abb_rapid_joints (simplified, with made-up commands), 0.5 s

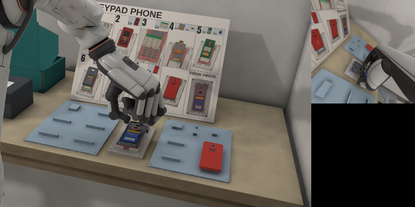R joints -4 17 95 -66 92 81, 607 -99 35, -2 -2 -100, -4 -100 2, 9, tips 24 45 155, 25 88 157, 9 62 103, -14 57 92, -30 56 83. Torso joints 321. Base. Camera -205 -249 486, 90 11 -42, 17 -98 10
MoveAbsJ [-4.1,17.3,95.3,-66.0,91.7,80.9], v10, fine, tool0;
g_MoveTo 8.5;
Set_thumb [24.3,45.0,154.6];
Set_index [24.8,87.9,156.7];
Set_middle [9.3,61.7,102.6];
Set_ring [-13.6,57.3,91.5];
Set_little [-30.1,55.7,82.6];
Set_torso [320.6];
Set_base [0.0,0.0,0.0];

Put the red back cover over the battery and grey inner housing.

MoveAbsJ [-5.0,17.0,95.0,-66.3,93.1,80.5], v20, fine, tool0;
g_MoveTo 8.4;
Set_thumb [24.6,45.4,154.6];
Set_index [24.7,87.6,156.6];
Set_middle [8.4,61.6,105.1];
Set_ring [-14.1,57.3,93.2];
Set_little [-29.9,55.2,83.7];
Set_base [0.1,0.0,0.0];
